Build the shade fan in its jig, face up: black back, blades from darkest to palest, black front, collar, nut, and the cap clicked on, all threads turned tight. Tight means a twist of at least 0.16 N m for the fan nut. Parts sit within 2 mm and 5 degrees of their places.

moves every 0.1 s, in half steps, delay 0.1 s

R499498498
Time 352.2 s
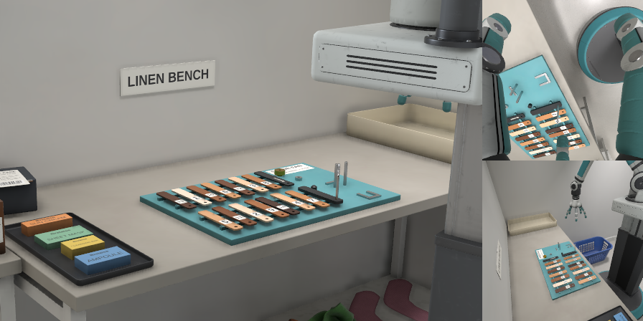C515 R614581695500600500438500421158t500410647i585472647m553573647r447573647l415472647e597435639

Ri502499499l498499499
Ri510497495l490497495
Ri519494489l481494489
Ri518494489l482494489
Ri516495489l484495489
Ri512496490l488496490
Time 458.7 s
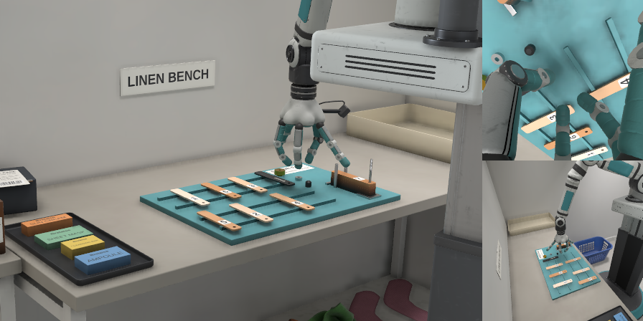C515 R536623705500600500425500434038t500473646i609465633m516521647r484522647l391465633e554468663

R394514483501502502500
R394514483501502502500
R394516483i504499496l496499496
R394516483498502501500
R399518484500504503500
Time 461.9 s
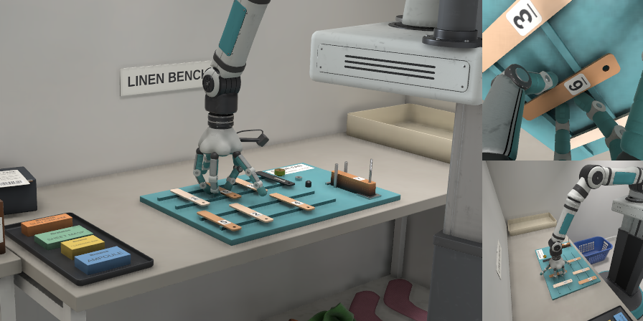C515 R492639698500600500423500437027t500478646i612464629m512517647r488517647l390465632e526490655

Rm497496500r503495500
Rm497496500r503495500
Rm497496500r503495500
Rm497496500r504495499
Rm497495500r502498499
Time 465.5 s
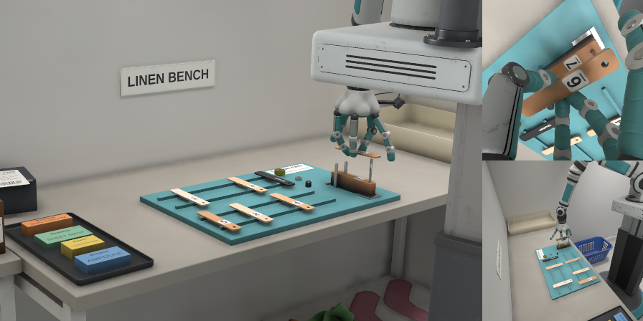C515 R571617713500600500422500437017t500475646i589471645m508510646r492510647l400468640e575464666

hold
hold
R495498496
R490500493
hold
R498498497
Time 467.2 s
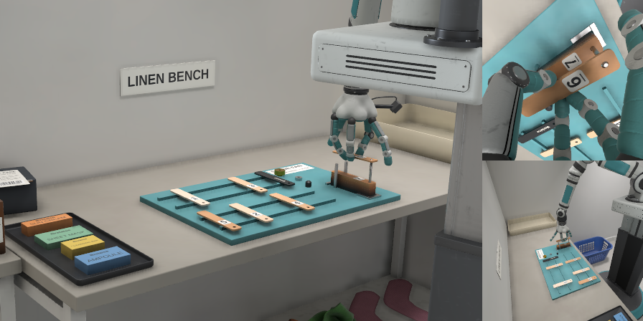C515 R570620712500600500422500437017t500475646i589471645m507510646r492510647l400468640e574466667

R500540497
R499544498
R500540497
R500528497
R502514496
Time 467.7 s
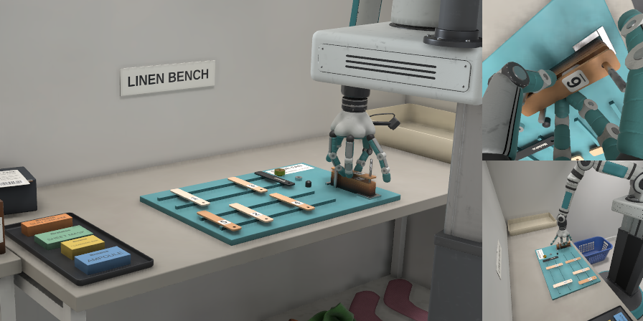C515 R570632712500600500423500437018t500475646i589471645m507510646r492510647l400468640e573476671

Rm500492496r501492496
hold
hold
R499500498t500506497m500496498r500496498
Rt500499500m500500501r500499500
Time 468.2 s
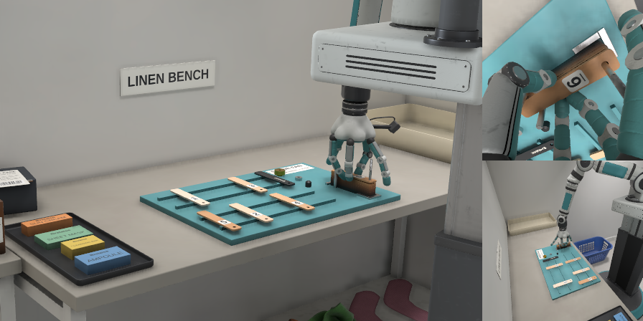C515 R570632712500600501423501437018t500475646i589471645m508510646r492510647l400468640e573476671

Rm500501500r499500500
Rm501501500r499501500
R502496499t500500499r499501500
R502492499t500499500i502499499m502501500r499502500l499500499
R503480498t500495500i504499498m504505500r496505500l498499498
R500466497t500493500i514496493m507509500r494508500l495498496
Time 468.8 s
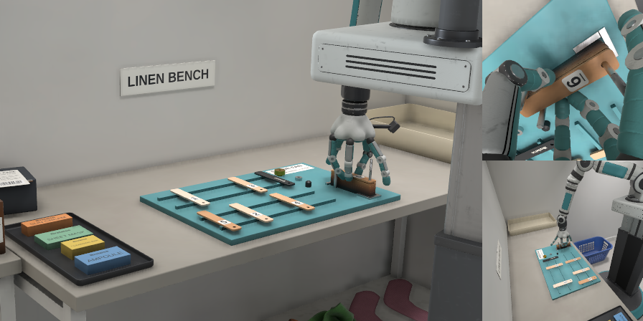C515 R570631712500600500423500437022t500472646i589471644m509512646r491512647l400468640e573475670

R486450485t500495500i514495492m507509500r493509500l491497493
R468442471t500499500i516495489r495507500
R444458452t500502500i512496491l488496490
R426482439t500503500r499502500l491497492
R420500431i505498496
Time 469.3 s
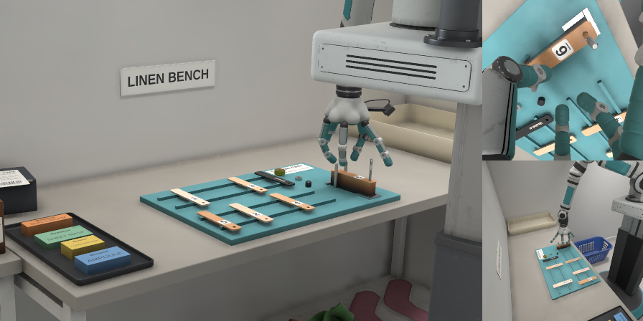C515 R561620705500600501423501437040t500468646i609465632m516521646r484521647l392465634e566463664

R418506429t500503500i502499498
R420510428498500501500
R420510428t500503500i501500499
R421510429
R420510431
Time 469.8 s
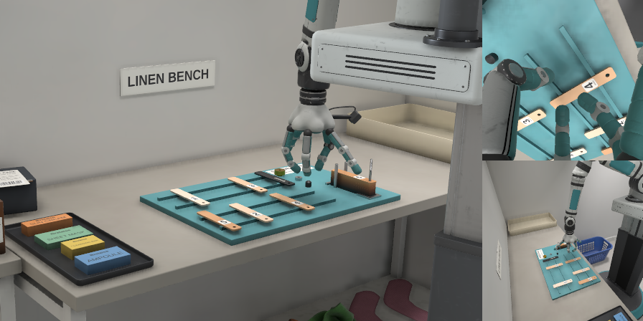C515 R540622688500600500423501437039t500472646i612463630m516521646r484522647l388464629e551462660

R421512429
R420512431
R421510429500502500500
R421510429
R421512429
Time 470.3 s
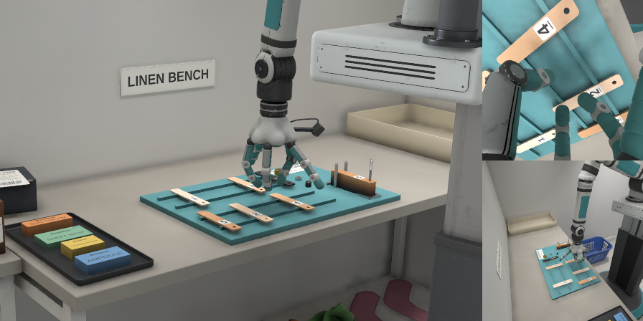C515 R516626667501600501422501437038t500473646i612464629m516521646r484522647l387463629e529465647

R421512432
R422510434500500503500
R426512436
R445520451
R467522470
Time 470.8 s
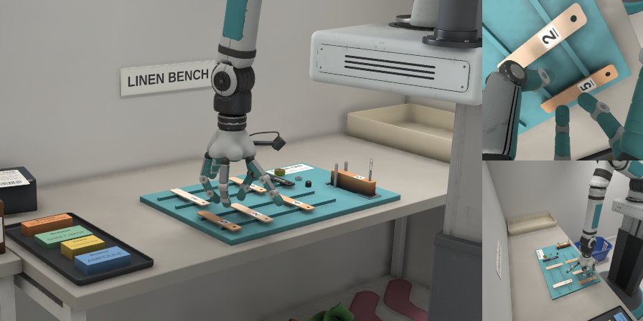C515 R494630649500600501422501438038t500473646i612464629m516521646r484522647l387463629e514469634

R488514487
R498504497
hold
hold
hold
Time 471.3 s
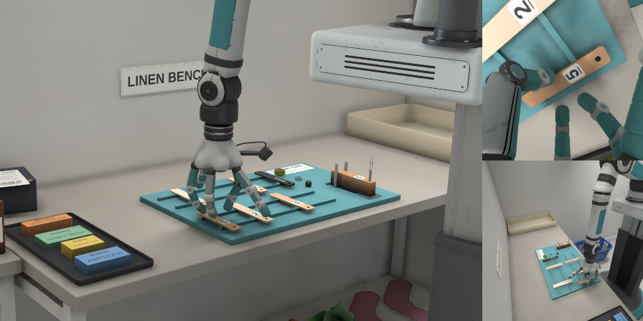C515 R491633646500600500422500438038t500473646i612464629m516521646r484522647l387463629e512471632

hold
R504498502
R505498504
hold
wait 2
R501512502t500503500m498498500r502498500
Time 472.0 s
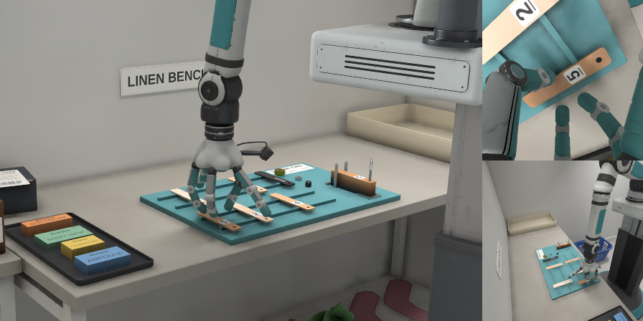C515 R491633647500600500422500438038t500473646i612464629m516521646r484522647l387463629e512471633

R501526502t500502499m499499499r502498499
R501528502t500505498i496501503m497496498r504495498l504501503
R501522502t500501501i501500500m499499501r501499500l500500499
R503512500t500501500i501500500m499499500r501498499l500499500
Rt500504498i497501503m497497498r503497498l503501503
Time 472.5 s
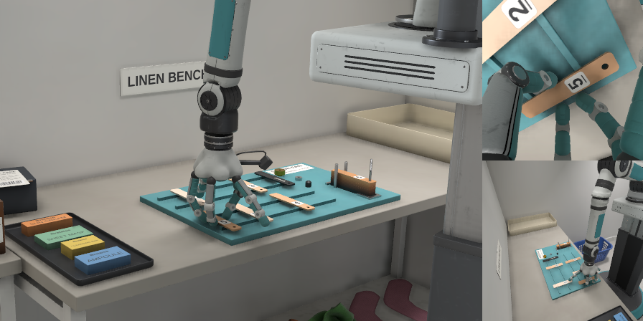C515 R491639647500600500422500438030t500477645i610464631m514519645r487518646l390464631e511477634

Rt500499500i501500499m500501500r499501500l499500499
Rt500499501m501501501r499502501l499500499
Rt500496502r498502502
Rt500497501m499498501r501498501
Rm498497501
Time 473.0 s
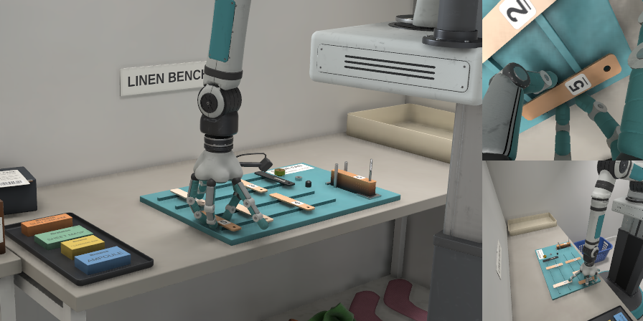C515 R491639647500600500422500438032t500475646i610465632m514519646r486519646l387463629e511477634

Rm497496500r503496500
Rm497496500r503496500
Rm496495499r503496500
Rm497496500r503496500
Rm497496500r503496500
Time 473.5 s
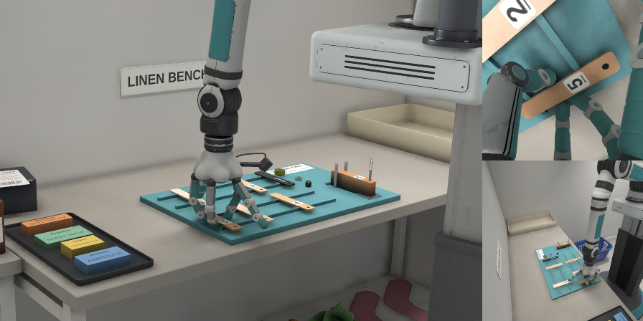C515 R491639647500600500422500438024t500474646i610465632m510514647r490514647l387463629e511477634

Rm497496500r503496500
Rm497495500r503496500
Rm496495499r501499499
Rm496495499r500500499
Rm498497499r501498499
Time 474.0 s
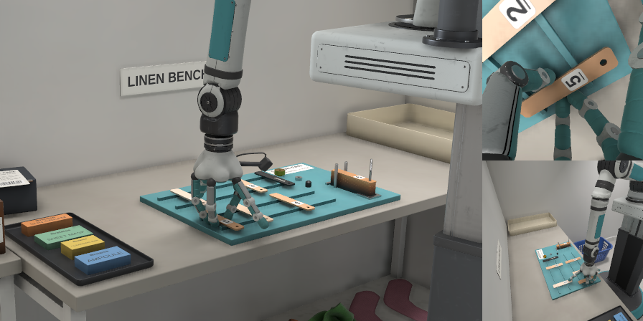C515 R491639647500600500422500437020t500473647i610465632m508511648r492511647l387463629e511477634

Rt500506498i502499498m497495497r503495498l501501501
Rt500510496i499500501m495493495r506492496l505502505
Rt500513494i496501503m493491493r507491494l506502505
R504496502i494502505m494491494r506492495l506502505
R506476505i493502505r505492495l506502505
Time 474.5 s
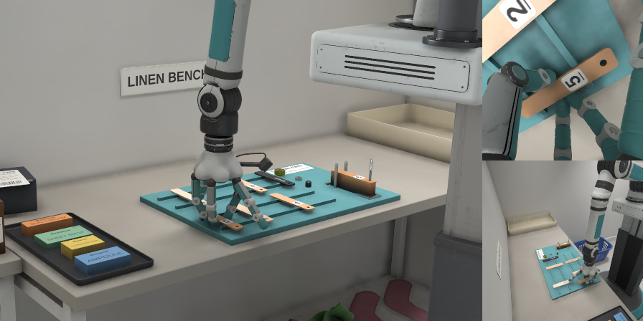C515 R491639647500600500422500438016t500474646i606466635m507509647r494509646l393465634e511477634

R513454510i494502505l506502505
R537450529t500511495i494502504l506502504
R562460548i494502504r505491495l506502504
R576468563i497501502l506502504
R580474565i496501502l507502504
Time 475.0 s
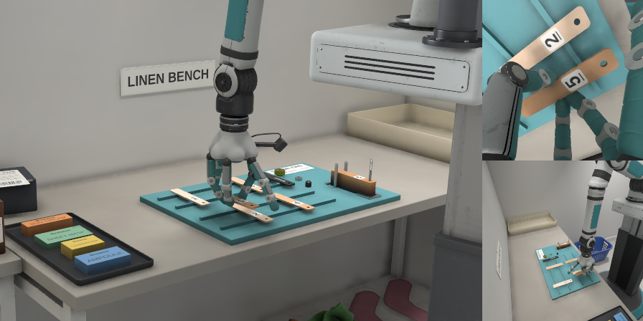C515 R503628657500600500422500438016t500474646i598468641m507509647r493509647l401468640e521466641

R581476564
R580476565
R580476565i497501502m495491494l504501502
R581476567i496501502m496491495l504501502
R582478565
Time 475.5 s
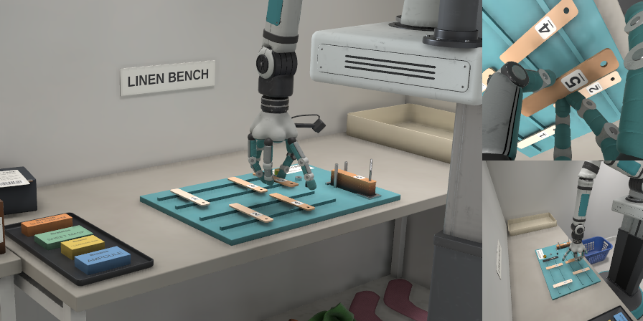C515 R525622675500600500422500438016t500474646i594470644m507509647r494509647l408470644e539461652

R580478565
R578476566
R578476563i499501500l502501501
R581480564
R580484565
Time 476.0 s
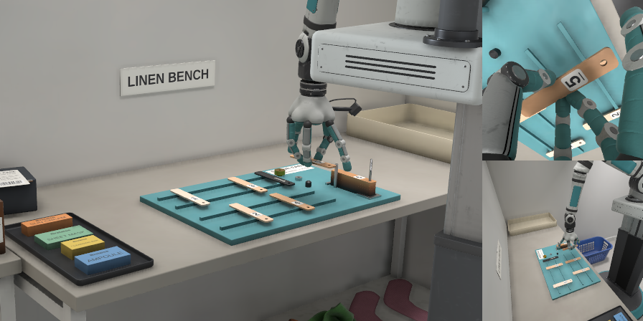C515 R546616693499600500422500438016t500474646i590471645m507509647r494509647l411471645e558458659

R580490565499498498500
R580494565
R577496562
R570500555
R549510538i499500501r504490494
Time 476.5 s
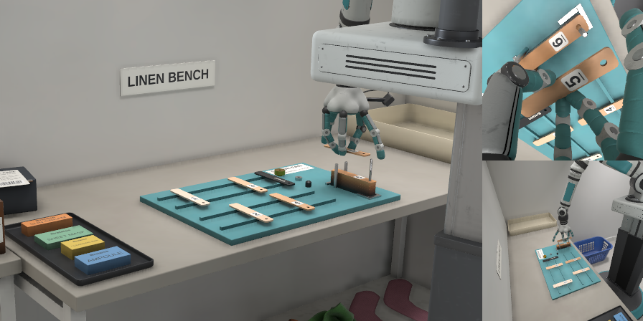C515 R566615709500600499422499437016t500474646i590471645m507509647r494509647l411471645e570461663

R527516519
R510510507
R503502500
hold
hold
hold
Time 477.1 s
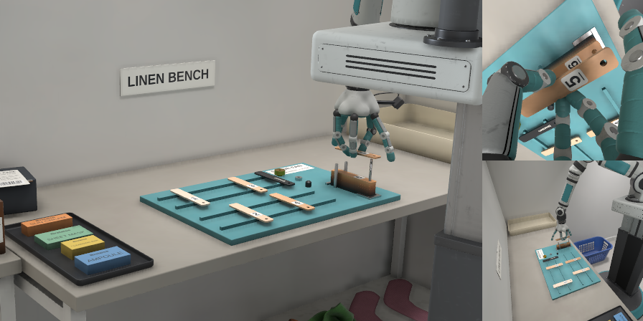C515 R571618713500600499422500437016t500474646i589471646m507509647r494509646l411471645e575465666

hold
R496498495
hold
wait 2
R497496492
R492496489
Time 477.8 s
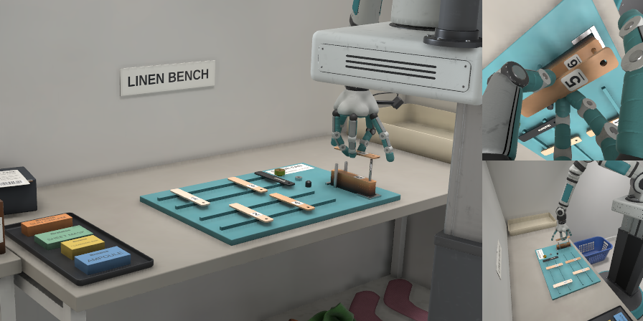C515 R571618713500600499422500437016t500474646i589471646m507509647r494509646l411471645e574464666

R493496490501502502500m497491495r504490494
R498498497
R502498499500500500500
hold
hold
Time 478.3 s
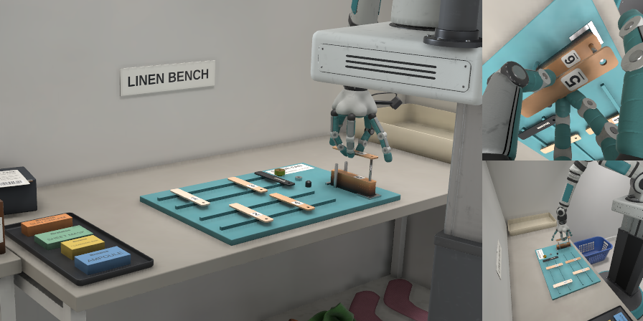C515 R569617712500600500422500437016t500474646i589471646m508509647r494509646l411471645e574464666

R500500497
R500502497502502499500
R500506497
R500510497
hold
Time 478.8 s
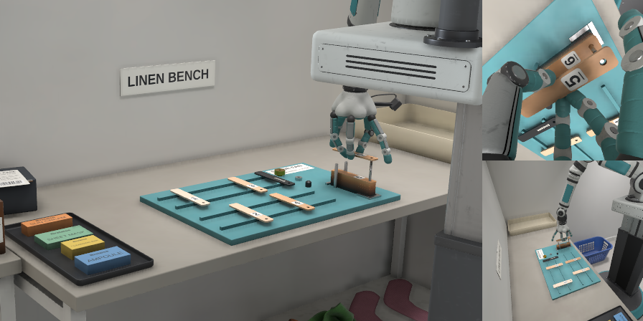C515 R569619712500600500421500438016t500474647i589471646m508509647r494509646l411471645e573465666

hold
hold
hold
R499512498
R499526498
R500538497
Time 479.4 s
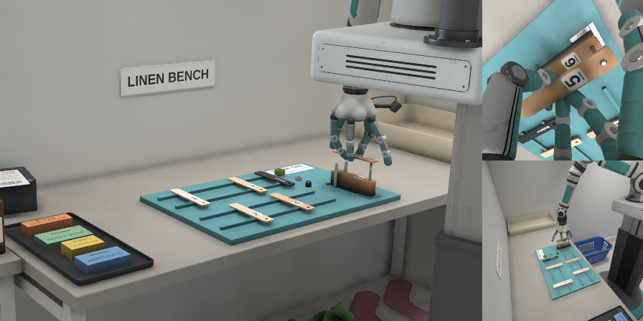C515 R569621712500600500421500438016t500474647i589471646m508509647r494509646l411471645e573468668

R502542499501502502500
R502538499m497492496r503489494
R500528497500500500500
R500514497
hold
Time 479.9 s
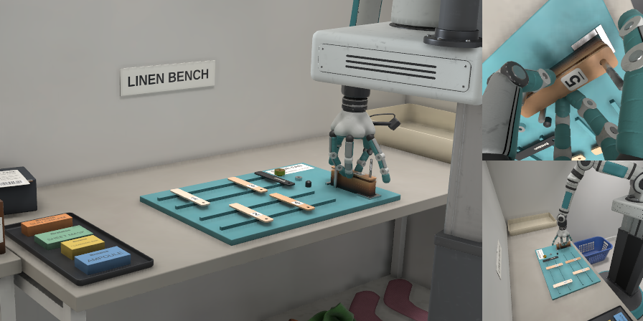C515 R569631712500600500421500438016t500474647i589471646m508509647r494509646l411471645e573475670

hold
Rt500509496m498494497r502492496
R500500497t500503499m499498499r501497499
Rt500499500m500501500r500501500
R500498497m501501500
R502496499t500499500r499501500
R502492499m501501500
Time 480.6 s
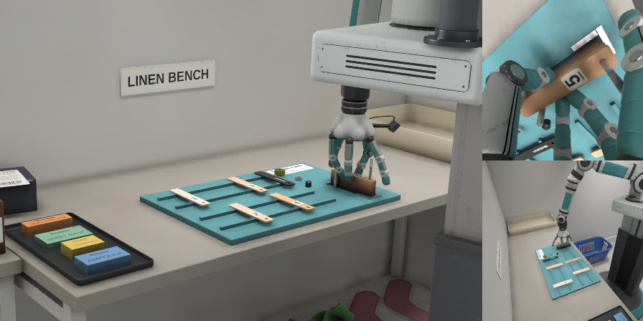C515 R569631712500600500421500438019t500472647i589471646m508510647r493510647l411471645e573475671

R502480499t500497500m502502500r498502500
R500466497t500493499i508497496m505507499r494508499l492497496
R488454487i513496492m506509499r493510499l487496492
R469448473t500497500i516495489m507510500r493510500l483494489
R449464456t500501500i515495489m504507500l485495489
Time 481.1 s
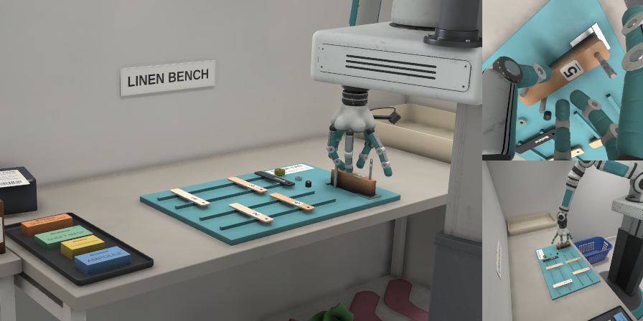C515 R569625711500600500421500438032t500466646i595469643m512515646r489515646l406469643e573470668

R432488444t500503500i511496491l488496491
R426506439t500503500
R427518437t500503500i505498496l495499496
R430524438500498500500t500503500l498499498
R430526438t500503500
